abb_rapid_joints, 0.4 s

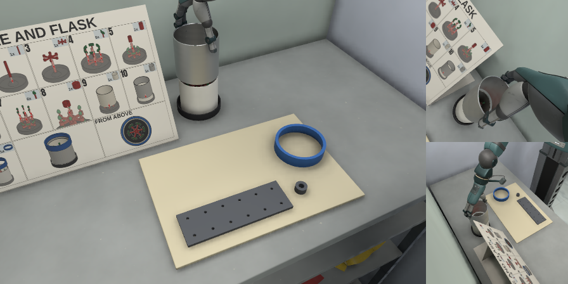R joints -10 55 76 16 0, 741 137 198, -6 -1 -100, 98 18 -6, 96, tips 15 -2 126, 21 111 121, 4 110 123. Torso joints 817. Base. Camera 131 447 573, 61 -34 -72, -50 -87 -1
MoveAbsJ [-10.1,54.9,75.5,16.0,-0.3], vmax, fine, tool0;
g_MoveTo 96.0;
Set_thumb [15.3,-2.5,125.6];
Set_index [21.2,111.1,120.6];
Set_middle [4.1,110.4,123.2];
Set_torso [816.6];
Set_base [0.0,0.0,0.0];

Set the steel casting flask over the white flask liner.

MoveAbsJ [-10.2,56.1,75.6,14.7,-0.9], vmax, fine, tool0;
g_MoveTo 83.7;
Set_thumb [15.5,29.4,126.6];
Set_index [20.1,92.0,125.6];
Set_middle [4.6,97.8,124.6];
Set_base [0.1,0.0,0.0];
